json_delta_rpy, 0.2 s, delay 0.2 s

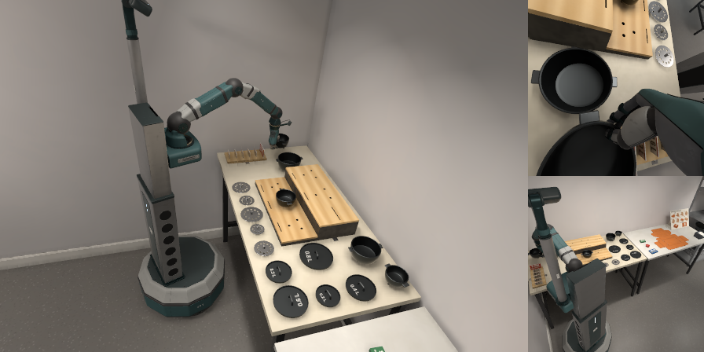R 698 17 121, 49 30 -82, -71 -41 -58, 1, tips 16 39 123, 24 54 126, 7 55 125. Base. Camera -432 -1439 1151, 48 67 -57, 84 -54 7

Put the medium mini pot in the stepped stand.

{"arm": {"position": {"x": -21.6, "y": -39.8, "z": 12.1}, "grip": 0.00}}
